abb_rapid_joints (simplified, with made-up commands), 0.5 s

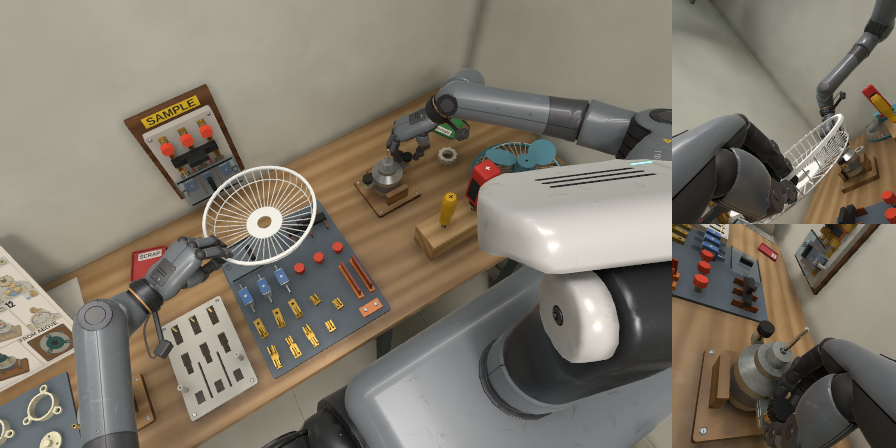R joints 32 69 -43 98 93 -49 -35, 575 -284 102, -1 0 -100, 56 83 -1, 22, tips 17 27 124, 25 67 124, 6 64 124, -13 41 59. L joints -3 56 3 113 127 -58 -69, 491 209 229, 24 -64 -73, -25 69 -68, 0, tips 17 -42 123, 24 -54 124, 6 -51 124, -14 -43 57. Torso joints 721. Base. Camera 58 140 928, 47 -18 -87, -50 -86 -9
T_ROB_R: MoveAbsJ [31.6,68.9,-43.3,97.6,92.9,-48.8,-34.7], v10, fine, tool0;
T_ROB_R: g_MoveTo 21.6;
T_ROB_R: Set_thumb [16.7,27.2,123.6];
T_ROB_R: Set_index [25.3,66.6,124.3];
T_ROB_R: Set_middle [5.6,64.0,124.0];
T_ROB_R: Set_ring [-13.4,41.3,58.5];
T_ROB_L: MoveAbsJ [-3.1,55.5,3.3,112.6,127.5,-57.7,-68.7], v10, fine, tool0;
T_ROB_L: g_MoveTo 0.0;
T_ROB_L: Set_thumb [16.8,-42.3,122.7];
T_ROB_L: Set_index [24.1,-53.6,123.8];
T_ROB_L: Set_middle [5.6,-51.0,124.3];
T_ROB_L: Set_ring [-13.6,-43.1,56.6];
Set_torso [720.5];
Set_base [0.0,0.0,0.0];

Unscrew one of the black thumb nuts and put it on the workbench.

T_ROB_R: MoveAbsJ [20.7,68.7,-42.5,110.3,43.7,-45.2,34.7], v150, fine, tool0;
T_ROB_R: g_MoveTo 29.5;
T_ROB_R: Set_thumb [16.7,23.4,123.6];
T_ROB_R: Set_index [25.2,69.3,124.3];
T_ROB_R: Set_middle [5.6,69.0,124.0];
T_ROB_R: Set_ring [-13.4,40.2,64.3];
T_ROB_L: MoveAbsJ [-3.2,55.4,3.3,112.5,127.6,-57.7,-68.9], v10, fine, tool0;
T_ROB_L: g_MoveTo 0.6;
T_ROB_L: Set_thumb [26.5,-88.3,90.6];
T_ROB_L: Set_index [21.1,-21.8,102.0];
T_ROB_L: Set_middle [5.6,-23.0,101.5];
T_ROB_L: Set_ring [-13.5,-43.2,56.7];
